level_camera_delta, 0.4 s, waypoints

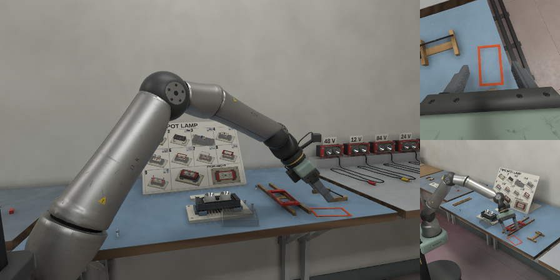R 327 253 688, 63 78 -3, -4 0 -100, 77. Base. Camera 318, 0 13 99, 100 3 0

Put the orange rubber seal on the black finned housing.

R512513500500499500500 B500500500
